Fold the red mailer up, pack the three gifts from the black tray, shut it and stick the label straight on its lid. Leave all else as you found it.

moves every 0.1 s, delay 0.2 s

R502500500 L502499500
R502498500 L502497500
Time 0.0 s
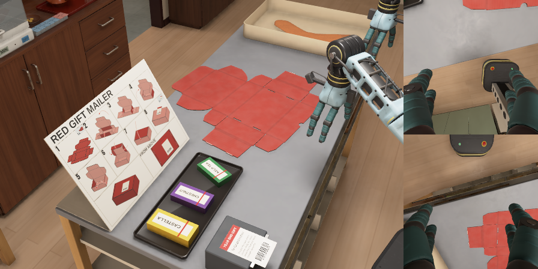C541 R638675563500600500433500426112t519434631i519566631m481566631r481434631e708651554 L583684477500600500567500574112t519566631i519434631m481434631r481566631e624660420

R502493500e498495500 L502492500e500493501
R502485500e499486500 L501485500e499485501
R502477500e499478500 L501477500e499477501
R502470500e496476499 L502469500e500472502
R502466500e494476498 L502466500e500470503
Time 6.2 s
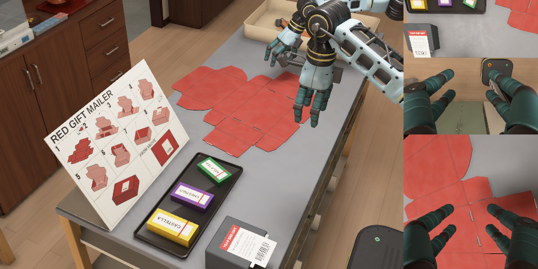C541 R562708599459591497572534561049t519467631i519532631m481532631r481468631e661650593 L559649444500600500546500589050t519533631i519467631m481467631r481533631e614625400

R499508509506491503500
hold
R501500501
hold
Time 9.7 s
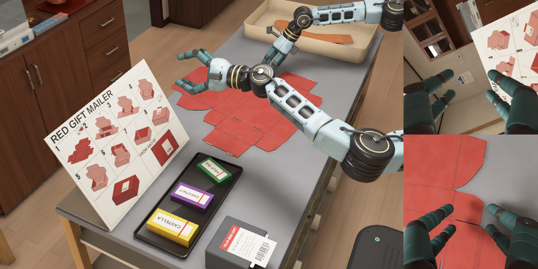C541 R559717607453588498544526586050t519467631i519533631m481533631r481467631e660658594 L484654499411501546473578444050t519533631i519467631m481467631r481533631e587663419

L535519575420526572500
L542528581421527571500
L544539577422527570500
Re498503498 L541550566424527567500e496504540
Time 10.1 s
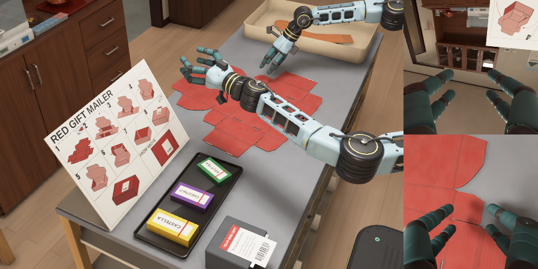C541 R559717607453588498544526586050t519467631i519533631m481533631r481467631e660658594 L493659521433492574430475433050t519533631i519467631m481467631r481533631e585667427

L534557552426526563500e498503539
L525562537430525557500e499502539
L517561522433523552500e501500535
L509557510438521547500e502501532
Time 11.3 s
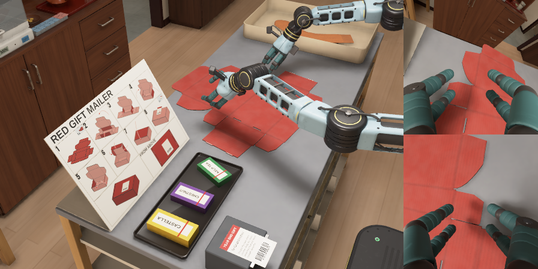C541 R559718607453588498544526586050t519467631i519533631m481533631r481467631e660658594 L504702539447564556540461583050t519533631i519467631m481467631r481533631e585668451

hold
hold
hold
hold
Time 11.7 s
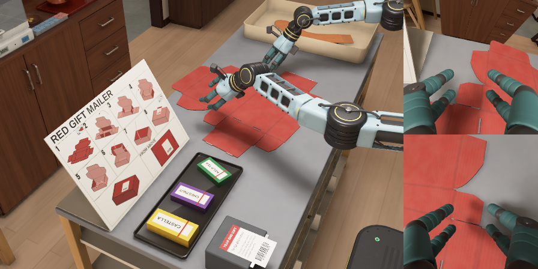C541 R559717608453588497544526586050t519467631i519533631m481533631r481467631e660658594 L503703537444567549544474586050t519533631i519467631m481467631r481533631e585667453

hold
hold
L502499498
hold
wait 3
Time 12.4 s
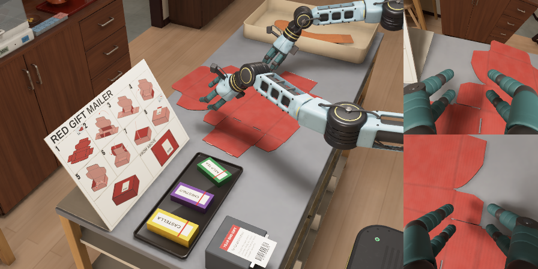C541 R559717608453588497544526586050t519467631i519533631m481533631r481467631e660658594 L503703537444567549544474586050t519533631i519467631m481467631r481533631e585667453

R500508501 L501515500
R499515502 L500530501
R498519502 L499541502
R499516501500501500500 L499543502501500500500
R500510500 L500535501
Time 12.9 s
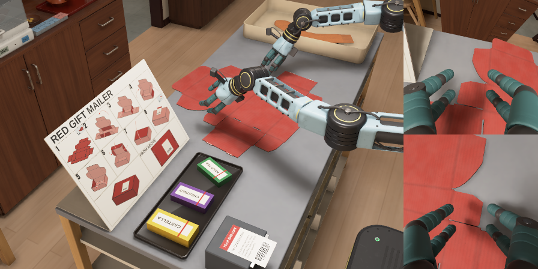C541 R558721608453588497544526586050t519467631i519533631m481533631r481467631e659661593 L502710538444567549544474586050t519533631i519467631m481467631r481533631e586670454

L502527500
L503519499
L502513499
L502508499
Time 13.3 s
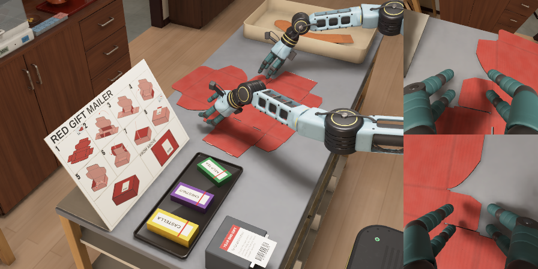C541 R558724608453588498545526586050t519467631i519533631m481533631r481467631e658662592 L502720538444567549544474586050t519533631i519467631m481467631r481533631e586674456

hold
R502499499
hold
hold
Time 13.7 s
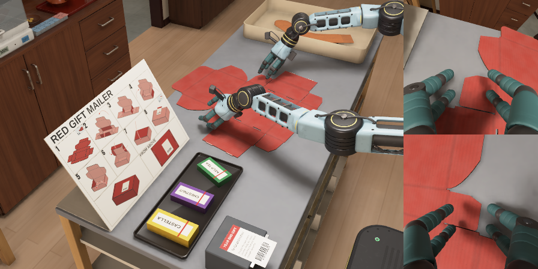C541 R558724608453588498545526586050t519467631i519533631m481533631r481467631e658662592 L502723538444567549544474586050t519533631i519467631m481467631r481533631e587676457

hold
hold
hold
R502499498
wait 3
R502502499 L502502498
R502504499 L502504498
R502505499 L502504499
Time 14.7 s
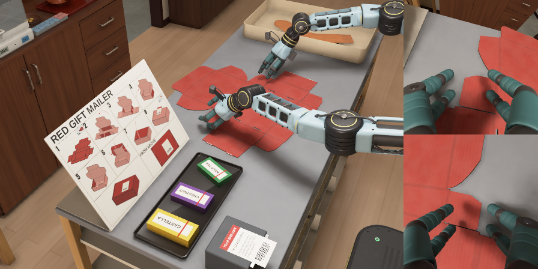C541 R558724608453588498545526586050t519467631i519533631m481533631r481467631e658662592 L502723538444567549544474586050t519533631i519467631m481467631r481533631e587676457

hold
L502502499
hold
Rm500502501
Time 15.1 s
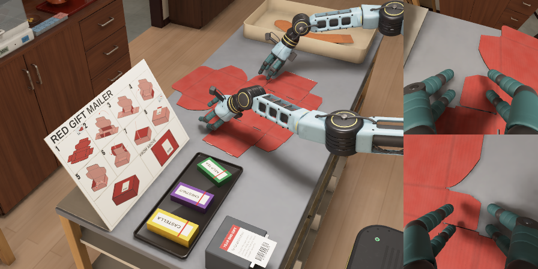C541 R558725608453588498545526586050t519467631i519533631m481532630r481467631e658662592 L502724538444567549544474586050t519533631i519467631m481467631r481533631e587676457

hold
R501501498
R501501496m500503501 L504501500m500499501
R501501493 L507500500
R501501489 L511500501
R502501486m500502501 L514500501
R502501488m500501501 L512501501
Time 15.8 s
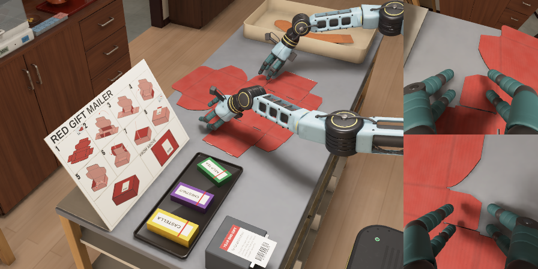C541 R558725608453588498545525586050t519467631i519533631m481533631r481467631e658662592 L502724538444567549544474586050t519533631i519467631m481467631r481533631e587676457

Rm500500501 L509501500
R502502495
R501502497m500499500
Rm500498500
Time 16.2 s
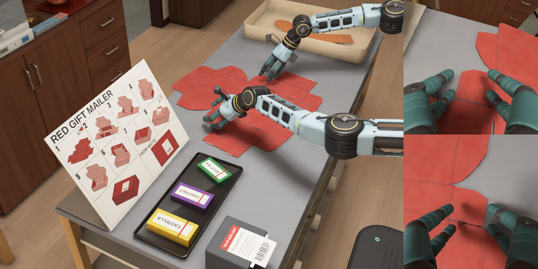C541 R558724605453588498545525586050t519467631i519533631m481535632r481467631e659661593 L506723539444567549544474586050t519533631i519467631m481467631r481533631e586676453

Lm500499500
Rm500498500 B499500500
Rm500498500 B491503500
Rm500498500 B478508501
B467512501
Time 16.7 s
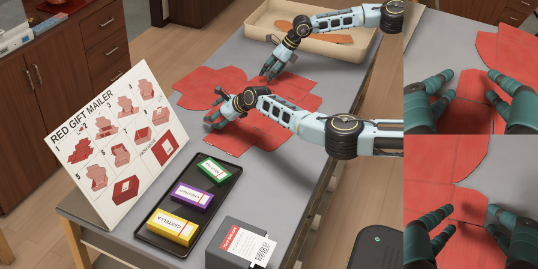C541 R559724604453588498545525586050t519467631i519533631m481534631r481467631e660661592 L506724538444567549544474586050t519533631i519467631m481468631r481533631e587676452

Lm500495500 B466512501
Rm500501501 Lm500494500 B476509500
L499502501
Lm500499500
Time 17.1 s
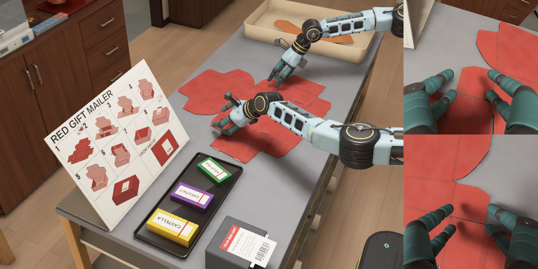C541 R569724592453588498544525586050t519467631i519533631m481532631r481467631e669661582 L516723527444566549544474586050t519533631i519467631m481468631r481533631e596676442

Rm500501500
Lm500500501
hold
Rm500504500
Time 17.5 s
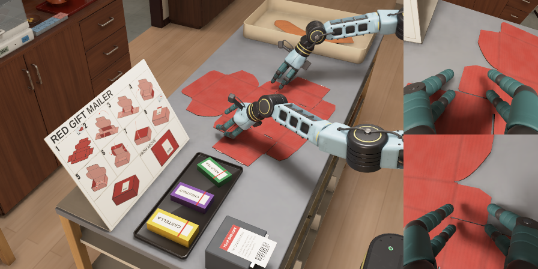C541 R569725593454589498545526586050t519467631i519533631m481530631r481467631e669661582 L516723527444567548544474586050t519533631i519467631m481467630r481533631e596676442

Rm500504500
Rm500504500 Lm500499501
Rm500505501
Lm500498502
Rm500505501
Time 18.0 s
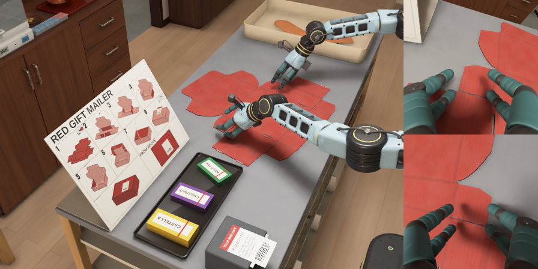C541 R569725593453588498545526586050t519467631i519533631m481531631r481467631e669661582 L516723527444567549544474586050t519533631i519467631m481468631r481533631e596676442

Rm500505501
Rm500505501 Lm500498501
R501500500 L501500500500500500500
R505500497m500506501 L507500495500501499500
R511501494 L516501490499501498500
R518501490 L527501482499501496500m500498500
R524501486 L535501476498502495500
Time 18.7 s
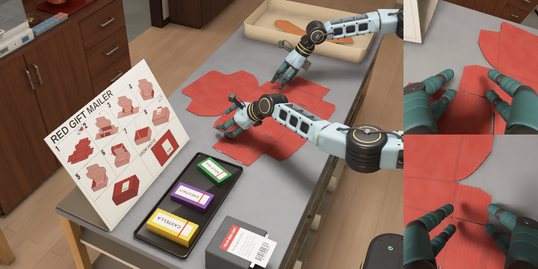C541 R569724592453588498545526586050t519467631i519533631m481532631r481467631e669661582 L517723526444567549544475586050t519533631i519467631m481468632r481533631e596676441

R527501483m500505500 L541502472497502494500
R530502481 L545502470497502493500m500497500
R533502480 L549502468497502493500
R535502479 L551503467497502492500m500496500
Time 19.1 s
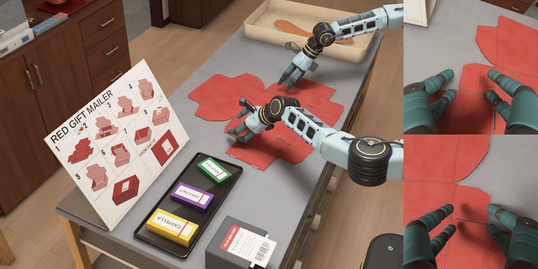C541 R576724588453588498545525586050t519467631i519533631m481534631r481467631e675657587 L527723520448571548544475586050t519533631i519467631m481468632r481533631e595674429

R536502478m500503500 L551503467496502492500
R536502478 L551503468496502492500m500496500
R535502478 L548503471496502493500m500495500
R533502479m500502501e523497510 L545504473496502493500
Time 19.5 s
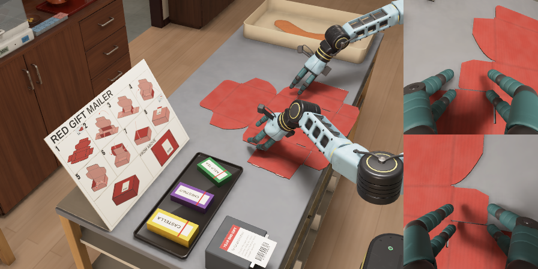C541 R586724582453588499545525586050t519467631i519533631m481535631r481467631e683652591 L543723510454576546544474586050t519533631i519467631m481468631r481533631e596673415

R530502482e520501509 L540504477497502493500m500495500
R527502484e517500507 L534504481497502494500
R519502489m500502501e512501505 L524504487m500495500
R512503493
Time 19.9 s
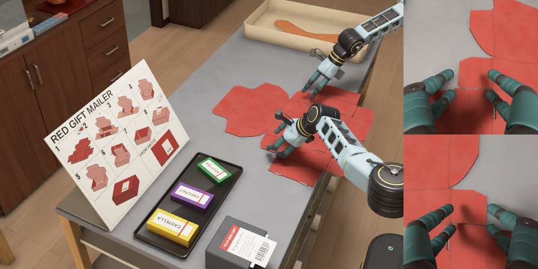C541 R596724576453588498544525586050t519467631i519533631m481534631r481467631e691650595 L557724502460580545544474586050t519533631i519467631m481468631r481533631e599672405

Rm500501500
L504503498m500495501
hold
hold
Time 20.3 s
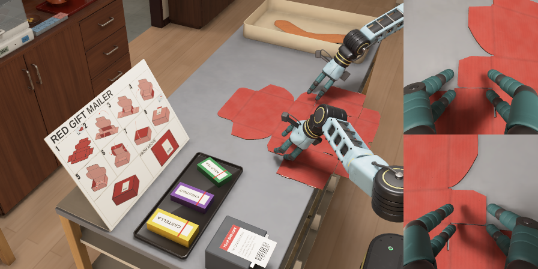C541 R599724574453588498544525586050t519467631i519533631m481533631r481467631e694650596 L561724499462582544545475586050t519533631i519467631m481468630r481533631e600672401

R499489489500500495500t500497500i500503500m500505501r500496500 L509487500502495496500m500494502
R496479477500499490500m500506501 L518473500503488493500
R493480457501499482500m500504500r500497500 L537473500505477487500e498489503
R492491440502498474500m500500499 L556483498507466483500m500502500
R493504429503498469500 L570496497508459480500m500504499
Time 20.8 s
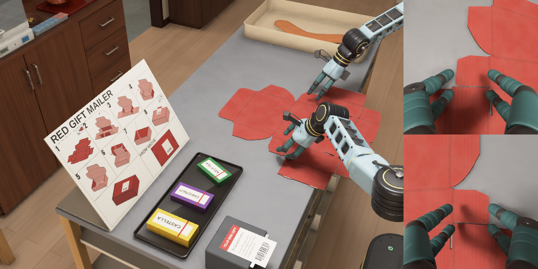C541 R599723572457590498545523586053t519465631i519534631m481536632r481465631e692648595 L563721500463582543540473587050t519533631i519467631m481463632r481533631e600671401

R493511428502498469500m500499500 L576502497509455479500m500505499
R495515444501498477500 L578504497509453480500
R498517464501498486500 L580504497508452481500
R501520483 L581505497508451482500e491511543
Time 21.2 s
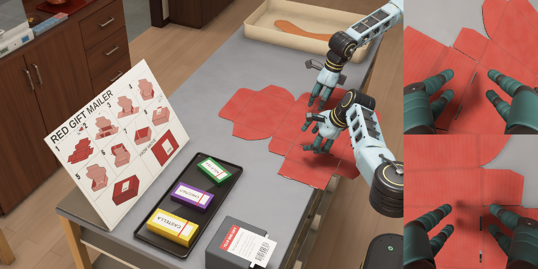C541 R597722553486599500548507587055t519464631i519535631m481537631r481464631e672646581 L582718499464586535497461592050t519533631i519467631m481465631r481533631e599670403

R502521494500500498500 L579505498508451484500
R502516498 L572511498507455487500
R501509500 L560517498507462491500
R501509500500500500500m500499500 L538528500506474495500
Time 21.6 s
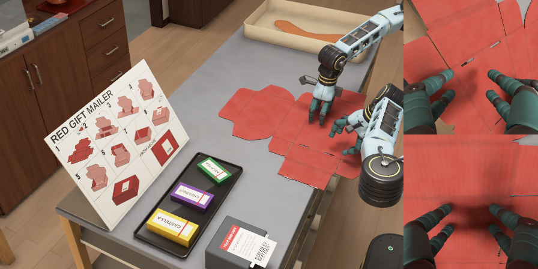C541 R596728543499600501547500588055t519464631i519535631m481537631r481464631e664650574 L607719498466590525444459572050t519533631i519467631m481467631r481533631e596673414

Rr500499501 L517534503504485499500
Rm500498501 L495528508503493501500
Ri500501500 L481516512
L481506510
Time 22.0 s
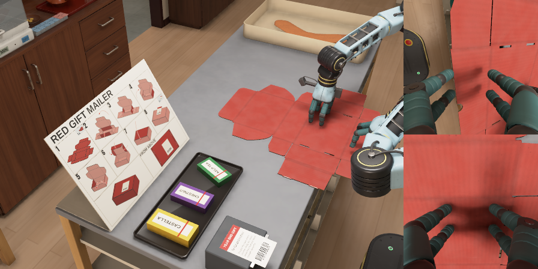C541 R596728543499600501548500588055t519464631i519535631m481537630r481465630e663650573 L622727498464591520421459545050t519533631i519467631m481467631r481533631e596681426

L487501507
Ri500501501r500498502
Rm500497502 Li500504500
Rm500497501 L497500502i500506500m500506500
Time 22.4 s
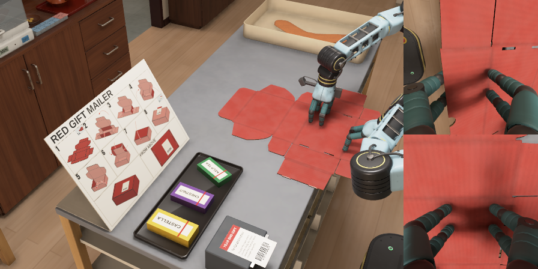C541 R596728543499600501548500588055t519464631i519536631m481537631r481465630e663651573 L617731501463591520420458543053t519533631i519463631m481463631r481533631e596682426

R502509500 Li500508500m500508500
Rm500496501 L498499502500500500500t500494500i500502500m500502500r500494500
R502512500r500497501 L498493502499500499500t500488500i500501500m500501500r500488500
R502514500i500500499 L498485502499500498500t500488500i500501500m500501500r500488500
L497477503498500496500t500498500i500502500m500502500r500495500
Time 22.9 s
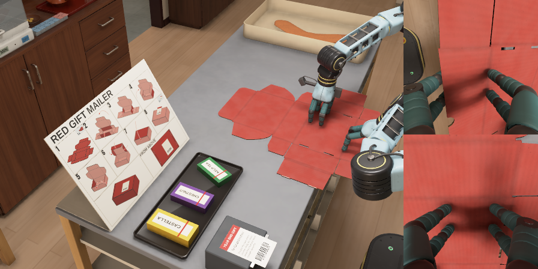C541 R596728543499600500548500588056t519464631i519536631m481537631r481465631e663651573 L617731501463591520420458543053t519530631i519461631m481461631r481531631e596682426

L495472504497500495500t500495498i500516499m500516499r500491497e496484503
Re499502499 L490470506496500493500t500485493i500535492m500535492r500475489
Rm500496500 L485471509495500492500t500473486i500550480m500550480r500462477
L478474513495500491500t500476486i500546477m500546477r500466477
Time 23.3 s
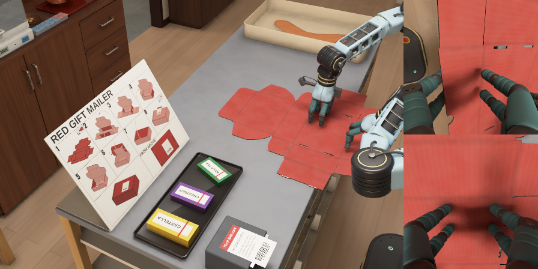C541 R596728543500600500548500588056t519464631i519536631m481537631r481464631e663651573 L616725501466592519419462544045t519523631i519461631m481461631r481522631e596679426

Rm500495500 L474480515495500490500t500482491i500535478m500535478r500475483
Rm500495501 L472485516495500489500t500491498i500525486m500525486r500481489
Rr500497501 L471490517495500489500t500495501i500518492m500518492r500487494
Ri500500501r500497502 L470497518495500491500t500499502i500510497m500510497r500493498
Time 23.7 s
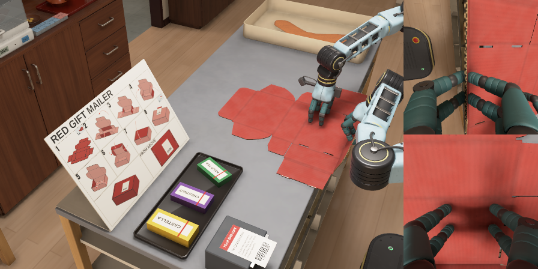C541 R596728544500600500548500588056t519464631i519536631m481537630r481464631e663650573 L610718505477597512415474546000t519502622i519488626m481488626r481501623e595675428

L471502518496500492500t500504503i500501500m500502500r500501501
Rr500497502 L475505517497500493500t500508503i500494502m500495502r500507503
Rm500495501 L480507514497500494500t500507503i500492502m500494502r500508503
L487507509t500507502m500495501r500509503
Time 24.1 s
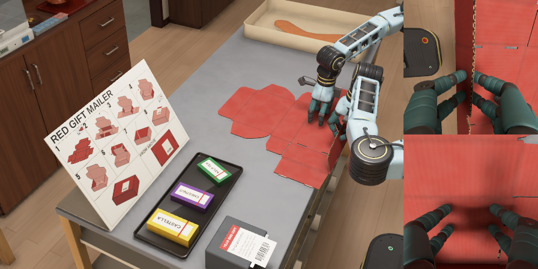C541 R596728543499600500549500587056t519464631i519536631m481536631r481464631e663650573 L602718508487599506413486547002t519504627i519486628m481484629r481503626e595675431

L493505505t500509502i500501502m500503501r500511503
Lt500507502i500503502m500505501
Ri500501500 Li500504502m500507501
Rr500499502 Li500504501r500503501
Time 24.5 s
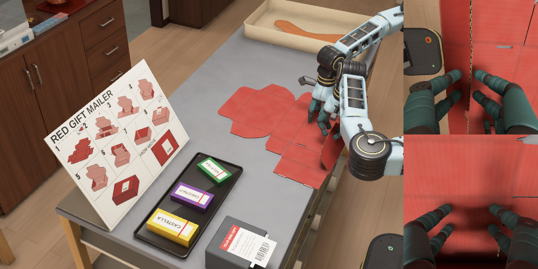C541 R596728544499600500549500587056t519464631i519536631m481536631r481463631e663650573 L597719512493600504412492547020t519515630i519479631m481478631r481514630e595675435

R500500501500500500500m500496502 L500500501500500500500m500506500
Lm500506500
R500501500 Lm500506499
Rm500497500 L500500500i500503499m500507498
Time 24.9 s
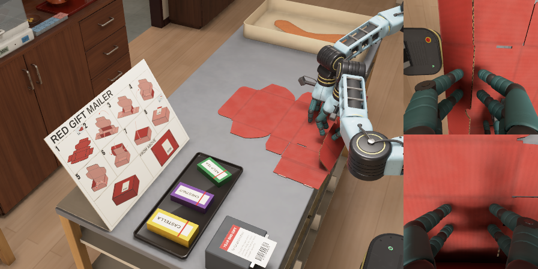C541 R596728544499600500549500587056t519464631i519536631m481535631r481463632e663650573 L597719512493600504412492547020t519518631i519481632m481480632r481518631e595675435

Rr500500499
hold
R501507500500499501500m500499499 L500501501i500502499m500506498
R503514499501498502500 L499502501501500501500i500501499m500505498
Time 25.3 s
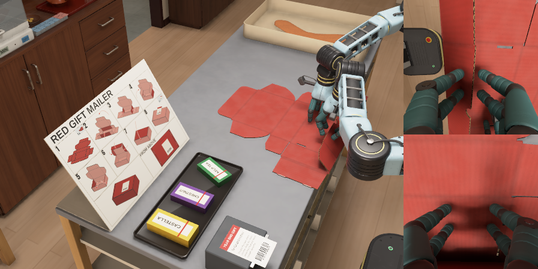C541 R596728544500600500549500587056t519464631i519536631m481534632r481463632e663650573 L597719512493600504412492547019t519518631i519483632m481482632r481518631e595675434

R503516499r500500499 Li500500499
R503516499m500499500
Rm500500501r500501500 Li500499500m500504498
Rr500501501 Li500499500
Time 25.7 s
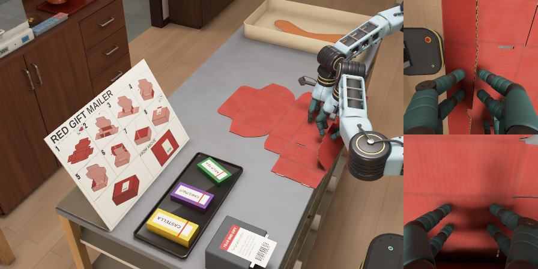C541 R596728543498600501548500588056t519464631i519536631m481534630r481463630e663650573 L597720512493600504412491547018t519518631i519484631m481483631r481518631e595675434

Ri500499500m500500501
Li500499500
R503515500m500501502 Lt500497500m500503499r500498500
R503513500r500501502 L503499497500502501500t500494500m500500501r500495500
R503510500 L508497491500505501500
R503509500 L516496485501505502500t500494500m500499501r500495500
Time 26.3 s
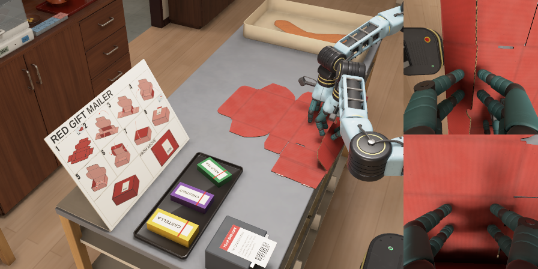C541 R596728543498600501548500588056t519464631i519537631m481535630r481464630e663650573 L597720512492600504412491547018t519517631i519483631m481482631r481517631e595675434

R503508500 L523497481502504504500t500494500m500499500r500495500
R503504500m500502502 L527499481504502507500t500494500r500495500
R503499500 L527501483505501509500t500494500i500499501r500495500
R503489500 L523502486505501508500r500495500
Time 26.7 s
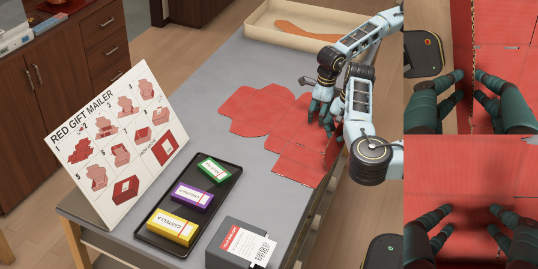C541 R596728543499600500548500588056t519464631i519536631m481535631r481464631e663650573 L602719507490599507415488551011t519509631i519482631m481481631r481511631e595675430

R503477500 L518502490504500507500r500495500
R504464504497498502500m500501500 L513501493503500505500t500494497i500509497m500509497r500492496
R506457509491496501500m500500499r500500499 Lt500484491i500526488m500526489r500478487
R511457520484494501500 Lt500476483i500539475m500539476r500466473
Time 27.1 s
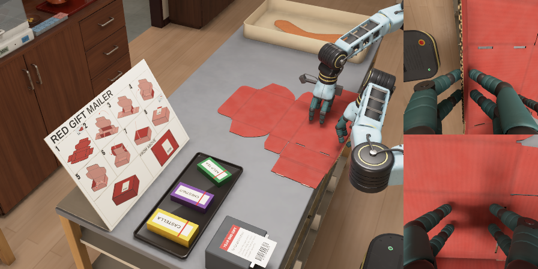C541 R596722543498600500547501588056t519464631i519536631m481537632r481464632e665647574 L608719503480597512417477550004t519503631i519482631m481483631r481505630e595676425

R516459531478492502500 Lt500472478i500541469m500541469r500464467
R534461542473489503500 Lt500473479r500465467
R554462548468487505500e569514551
R559471553465486506500 L505497498r500466468
